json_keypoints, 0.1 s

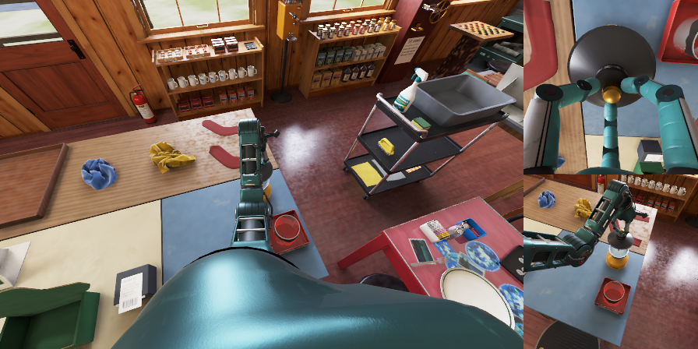R 605 -158 1082, 0 0 -100, -90 44 0, 31, tips 0 -24 152, 21 12 152, -21 12 153. Camera 99 -22 1710, 55 -18 -81, -31 -95 0
{"arm": {"points": [605.1, -157.0, 1201.9, 628.6, -168.9, 1082.0, 582.4, -146.2, 1081.7], "thumb": [0.0, -24.3, 151.9], "index": [20.7, 12.0, 151.9], "middle": [-20.7, 12.0, 152.6]}}

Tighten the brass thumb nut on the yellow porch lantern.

{"arm": {"points": [604.3, -156.9, 1200.8, 623.8, -166.7, 1080.8, 585.4, -147.8, 1080.7], "thumb": [0.0, -20.3, 152.9], "index": [17.7, 10.0, 152.9], "middle": [-15.9, 9.0, 152.6]}}
